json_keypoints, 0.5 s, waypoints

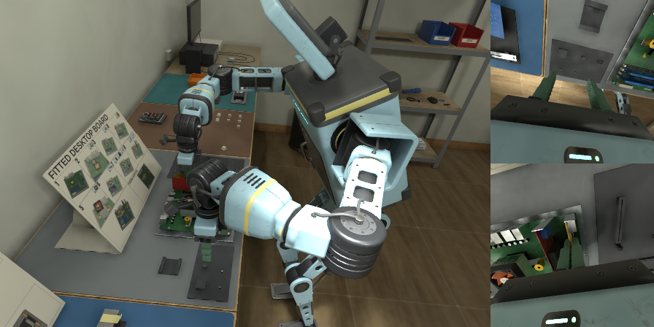R 516 -27 58, 1 -1 -100, -18 -98 1, 1. L 462 348 129, -1 1 -100, -21 -98 -1, 59. Base. Camera 491 896 764, -15 -81 -57, -99 14 7
{"right": {"points": [514.9, -26.7, 178.2, 517.6, -17.0, 58.1, 513.8, -37.9, 58.2]}, "left": {"points": [463.5, 346.6, 249.0, 453.9, 309.3, 128.7, 470.5, 386.0, 129.2]}, "base": [0.0, 0.0, 0.000]}

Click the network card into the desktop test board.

{"right": {"points": [515.2, -26.0, 167.2, 517.2, -16.8, 47.1, 513.6, -36.4, 47.2]}, "left": {"points": [465.3, 346.8, 248.2, 455.5, 309.5, 128.0, 472.1, 386.2, 128.4]}}
